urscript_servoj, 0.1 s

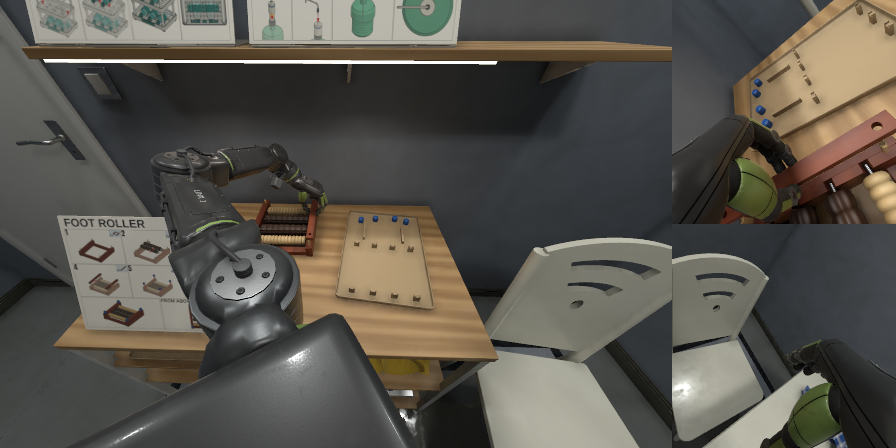R joints 107 50 -72 114 -100 98 -118, 454 -187 381, 0 0 -100, 100 0 0, 96, tips 15 -12 123, 21 106 124, 4 106 125, -13 107 122, -28 104 102. L joints 87 104 -105 68 136 -61 -80, 279 658 102, 0 0 -100, -89 45 0, 17, tips 15 -29 124, 24 -61 126, 7 -62 125, -10 -43 56, -22 -42 51. Torso joints 365. Base. Head 62 42. Camera 60 76 600, 35 65 -67, 88 -47 0
servoj([1.8710, 0.8726, -1.2480, 1.9941, -1.7489, 1.7086, -2.0669]) # right
rq_move(0) # right
set_thumb([0.015, -0.012, 0.123]) # right
set_index([0.021, 0.106, 0.124]) # right
set_middle([0.004, 0.106, 0.125]) # right
set_ring([-0.013, 0.107, 0.122]) # right
set_little([-0.028, 0.104, 0.102]) # right
servoj([1.5153, 1.8213, -1.8391, 1.1942, 2.3738, -1.0658, -1.3898]) # left
rq_move(209) # left
set_thumb([0.015, -0.029, 0.124]) # left
set_index([0.024, -0.061, 0.126]) # left
set_middle([0.007, -0.062, 0.125]) # left
set_ring([-0.010, -0.043, 0.056]) # left
set_little([-0.022, -0.042, 0.051]) # left
set_torso([0.365])
set_base([0.000, 0.000, 0.0000])
set_head([1.0830, 0.7346])

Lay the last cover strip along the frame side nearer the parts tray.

servoj([1.5224, 1.8085, -1.8620, 1.1523, 2.4018, -1.0990, -1.4530]) # left
rq_move(249) # left
set_thumb([0.017, -0.045, 0.119]) # left
set_index([0.022, -0.052, 0.123]) # left
set_middle([0.006, -0.056, 0.122]) # left
set_ring([-0.010, -0.043, 0.055]) # left
set_little([-0.021, -0.042, 0.051]) # left
set_base([0.000, 0.000, -0.0002])
